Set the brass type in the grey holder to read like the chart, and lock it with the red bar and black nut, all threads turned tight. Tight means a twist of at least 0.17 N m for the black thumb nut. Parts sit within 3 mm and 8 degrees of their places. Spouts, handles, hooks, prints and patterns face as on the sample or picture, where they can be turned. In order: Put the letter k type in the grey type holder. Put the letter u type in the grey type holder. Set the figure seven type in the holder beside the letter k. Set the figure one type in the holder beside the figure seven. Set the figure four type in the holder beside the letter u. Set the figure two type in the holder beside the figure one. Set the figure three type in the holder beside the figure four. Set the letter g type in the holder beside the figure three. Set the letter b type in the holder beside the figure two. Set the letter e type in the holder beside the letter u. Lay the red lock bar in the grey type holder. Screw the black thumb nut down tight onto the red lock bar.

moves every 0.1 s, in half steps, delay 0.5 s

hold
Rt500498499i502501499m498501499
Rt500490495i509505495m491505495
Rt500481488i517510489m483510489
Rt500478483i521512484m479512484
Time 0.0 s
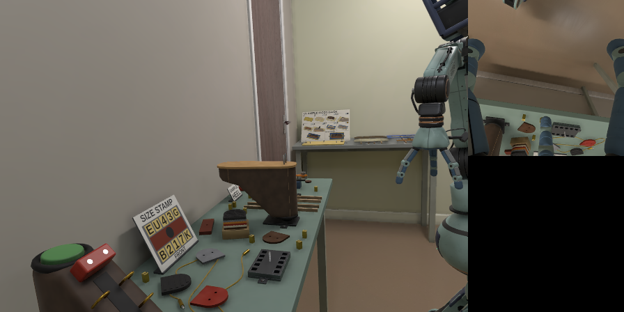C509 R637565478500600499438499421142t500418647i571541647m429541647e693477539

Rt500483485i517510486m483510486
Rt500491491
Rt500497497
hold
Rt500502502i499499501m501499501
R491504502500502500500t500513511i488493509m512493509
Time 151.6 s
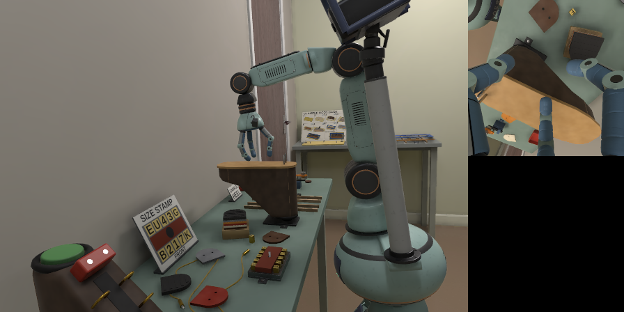C509 R516546537510599496407511535062t500452647i529517647m469518647e591477513

R559536618495484510500t500507499i496498499m505497499
R563548610495482510500t500503500i503502501m497502501
R568558605495482510500i499500500m501500500
R571564595495484512500t500500501i504502501m496502501
R576572590495484512500
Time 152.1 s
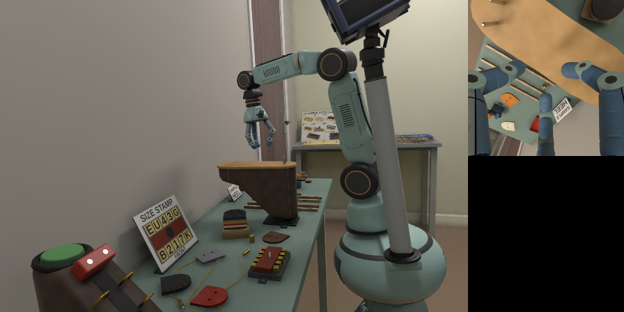C509 R523544571507600493405509529045t500464646i524514646m476514646e584478519

R579576586495484512500
R579578585495484512500
R578578583495484512500
R577584579497482511500
R568590571497484511500
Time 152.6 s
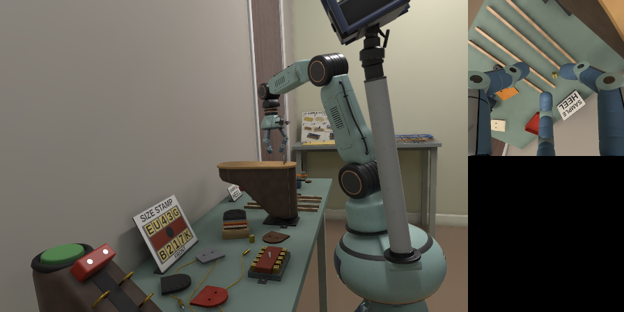C509 R540556600498599488401500514040t500469646i523514646m477513646e580481532

R558604559497486511500
R546612548499488511500
R527610525500492506500
R509598503501496502500
R498572494
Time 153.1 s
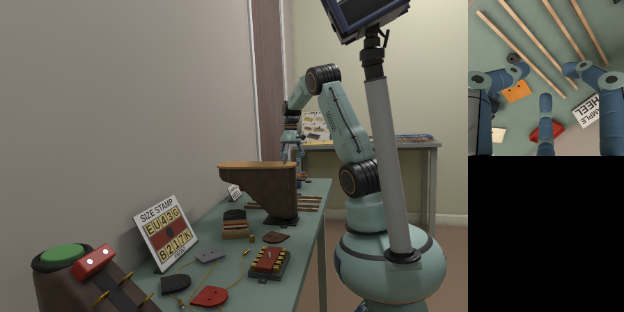C509 R560577622489598481401488498044t500470647i526515646m474514646e582488553

R496540493
R496520495
hold
hold
hold
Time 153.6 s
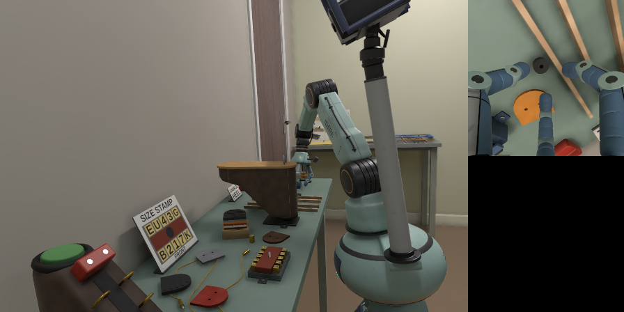C509 R570605632483596478402480489044t500470647i526515646m474514647e585501572

R499506504
R497514509
R496516508
R496516501
R497514497
R499510496
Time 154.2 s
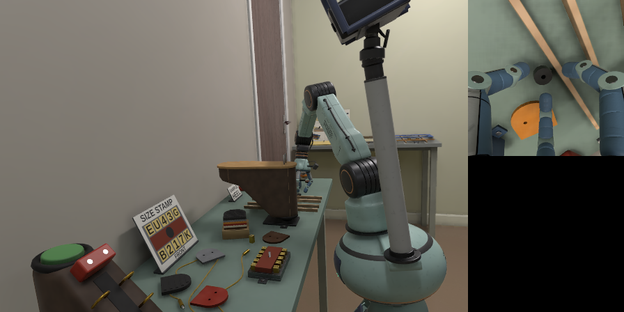C509 R569610632483596478402481489044t500470647i526515646m474514647e584502573

hold
R500502500
hold
hold
Rt500505500i496498500m504498500
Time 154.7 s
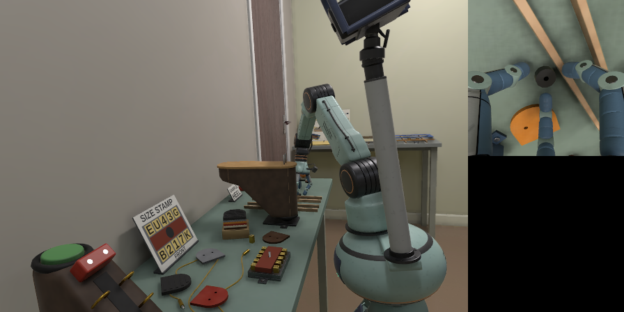C509 R568614632483596478402481489044t500470647i526515646m474514647e583504576

hold
Rt500505500i496498500m504498500
Rt500505500i501500500m504498500
Rt500505500i501500500m504498500
Rt500505500m504498500
Rt500505500m504498500
Rt500505500m504498500
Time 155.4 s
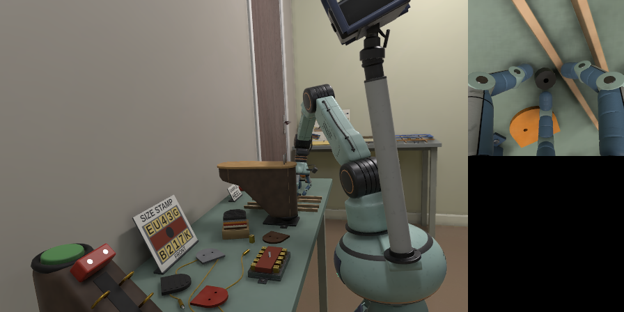C509 R568615632484596478402481489037t500474646i525514647m477513647e583504576

Rt500505500m504497500
Rt500502499i496498499m503498498
Rt500504497i492496497m507495496
Rt500505496i490495496m508494495
R500500500t500507497i489494496
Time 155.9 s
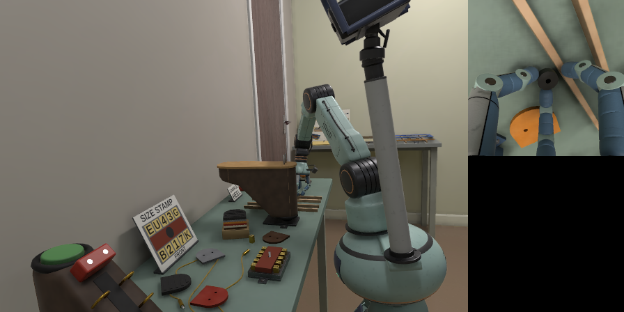C509 R568615632483596478402481489029t500482647i526514647m482510647e583505576

Rt500505498m506496497
Rm506497497
hold
hold
R504484505
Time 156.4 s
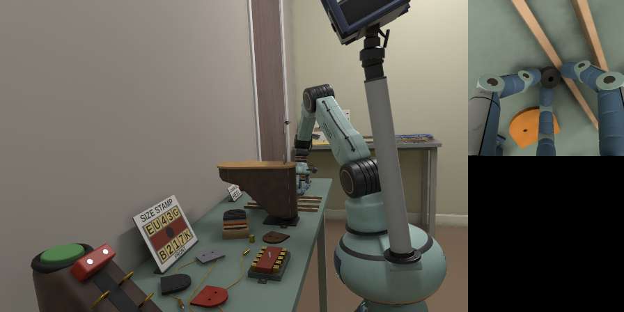C509 R568615632483596478402481489023t500485645i525514647m486508645e583504576

R505464509
R504432507503494501500t500502499i496498499m503498499
R499404503503488501500t500500501
R484390488505482503500t500501500i499500500m501499500
R477410480505480503500t500500503i501501503m498501504
